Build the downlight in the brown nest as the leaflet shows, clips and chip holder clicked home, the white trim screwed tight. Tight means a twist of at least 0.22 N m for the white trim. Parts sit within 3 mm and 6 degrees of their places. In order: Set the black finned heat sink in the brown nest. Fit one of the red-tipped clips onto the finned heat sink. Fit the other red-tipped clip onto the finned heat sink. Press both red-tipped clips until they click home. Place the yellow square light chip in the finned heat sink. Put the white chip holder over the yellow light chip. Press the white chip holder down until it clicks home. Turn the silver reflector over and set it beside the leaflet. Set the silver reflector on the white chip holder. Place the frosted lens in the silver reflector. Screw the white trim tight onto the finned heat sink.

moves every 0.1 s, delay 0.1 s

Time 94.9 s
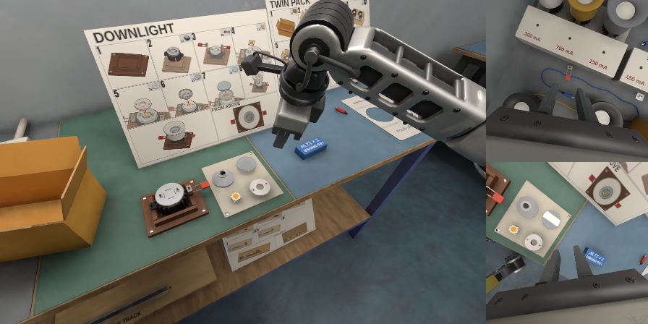C546 R520574337492595529526474593026e586545293 L313569284466591522578515561034e379504219 E506546

L497509503499500498492
L493517507497500496500
L488527511496500494500
L486532513495500492500
L485534514495500492500
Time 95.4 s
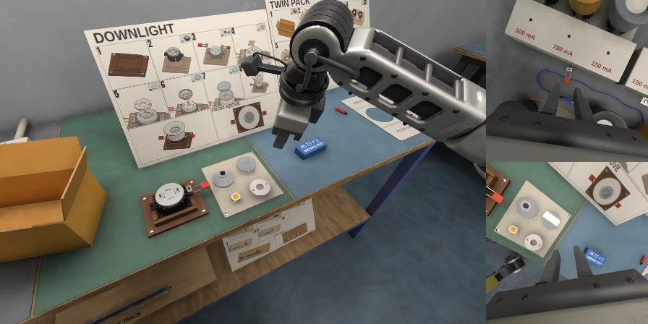C546 R520574337492595529526474593026e586546293 L309579288474595517579511560026e375513230 E506546

L486532513495500493500
L489525510496500494500
L492518506497500496500
L495509503
L498503501500500500500
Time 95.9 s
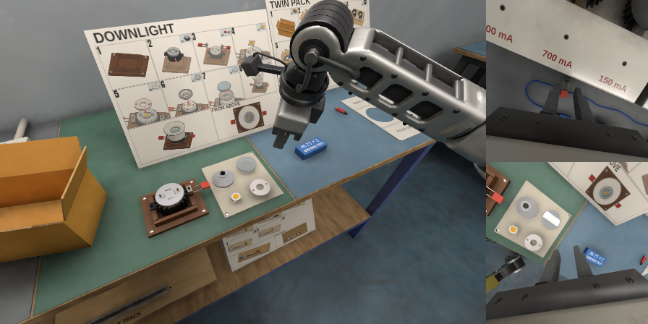C546 R521574337492595529526474593026e586546293 L304591293484598511580507559026e373529247 E506546

hold
hold
L498508500
L497516501
L497519502
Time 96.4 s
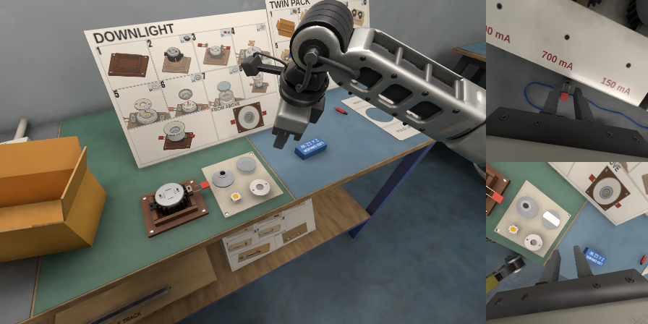C546 R520574337492595529526474593026e586546293 L303594293484598511580507559026e373531249 E506546

L497516502
L498509501
hold
hold
hold
L500500500499499500474
